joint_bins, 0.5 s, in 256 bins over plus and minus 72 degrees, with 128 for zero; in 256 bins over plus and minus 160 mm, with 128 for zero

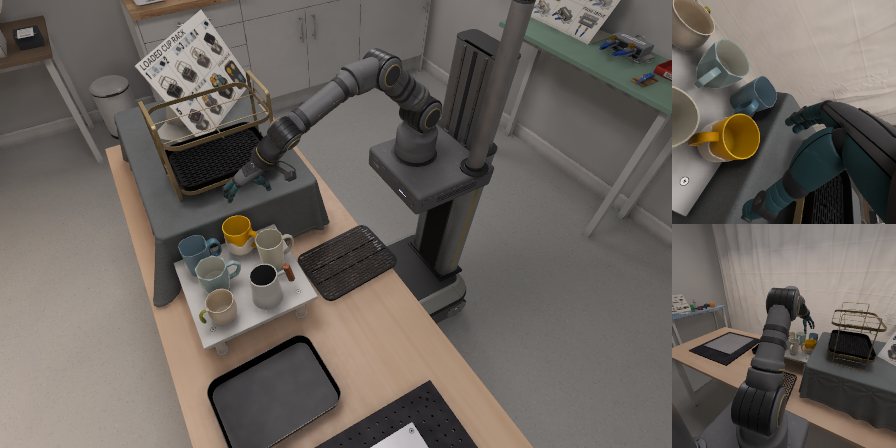R joints -8 35 4 70 -35 47 31, 639 46 315, -3 -25 -97, 99 -13 0, 81, tips 12 -13 101, 18 92 102, 3 93 103. Torso joints 585. Base. Camera 819 878 1095, -31 -59 -74, -88 48 -1

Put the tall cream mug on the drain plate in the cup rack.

112 136 124 121 128 134 171 255 128 128 128 128 128 128 128 128 128 128 128 128 128
